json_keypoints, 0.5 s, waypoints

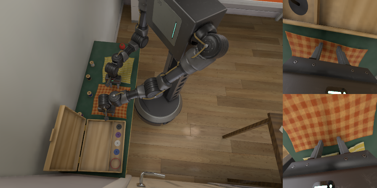R 440 -88 14, 7 9 -99, 78 -63 0, 45. L 575 90 13, 3 4 -100, 80 -60 0, 45. Base. Camera 592 509 1155, -24 -35 -91, -86 51 3
{"right": {"points": [431.3, -98.0, 133.2, 414.6, -67.4, 13.9, 465.5, -108.2, 14.1]}, "left": {"points": [571.8, 85.2, 133.3, 601.2, 70.4, 13.5, 549.5, 109.1, 13.4]}, "base": [0.0, 0.0, 0.000]}

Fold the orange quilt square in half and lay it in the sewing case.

{"right": {"points": [431.5, -98.6, 128.8, 421.8, -73.6, 9.5, 458.6, -103.1, 9.6]}, "left": {"points": [572.0, 85.3, 129.2, 594.7, 75.4, 9.3, 555.9, 104.4, 9.4]}}
